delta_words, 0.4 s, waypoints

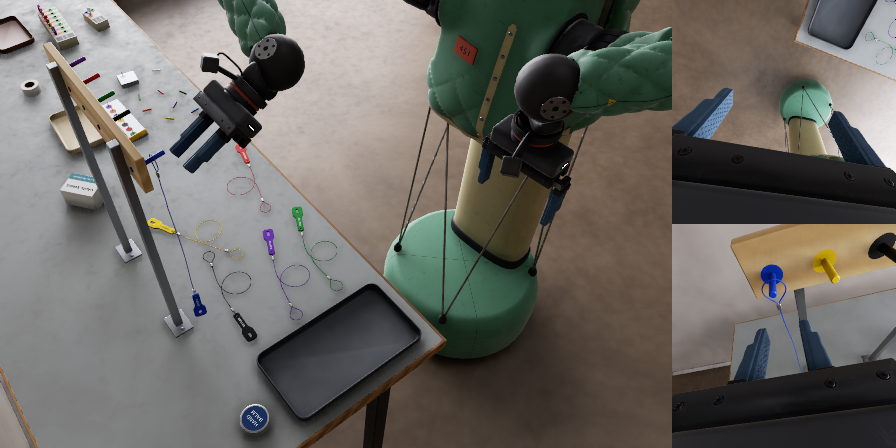R -240 712 732, -70 47 -53, -60 0 80, 35. L 279 737 672, 0 100 0, -68 0 73, 110. Camera 1967, 0 77 64, 100 0 0

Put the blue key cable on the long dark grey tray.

R left 17 down 6 near 14 tipleft 1 close 6 L right 0 tipaway 0
